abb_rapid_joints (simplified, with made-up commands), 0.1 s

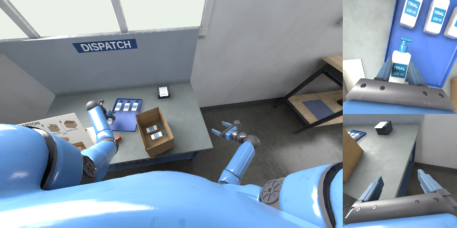R joints 36 -4 100 54 -82 103, 491 -291 137, 63 53 -57, 65 -76 0, 94. L joints 40 25 68 6 -84 147, 508 546 77, 19 2 -98, 13 -99 0, 43. Torso joints 725. Base. Camera 99 8 877, 53 6 -84, 11 -99 0
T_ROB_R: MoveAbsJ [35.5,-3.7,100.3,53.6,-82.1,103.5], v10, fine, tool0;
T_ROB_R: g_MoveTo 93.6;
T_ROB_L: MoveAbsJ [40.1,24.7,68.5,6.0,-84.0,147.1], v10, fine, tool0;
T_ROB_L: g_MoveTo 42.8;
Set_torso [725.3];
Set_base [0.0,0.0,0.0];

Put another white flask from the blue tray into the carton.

T_ROB_R: MoveAbsJ [35.6,-3.7,100.3,53.6,-82.2,103.4], v10, fine, tool0;
T_ROB_L: MoveAbsJ [39.4,23.1,72.2,6.0,-85.4,146.2], v150, fine, tool0;
T_ROB_L: g_MoveTo 33.8;
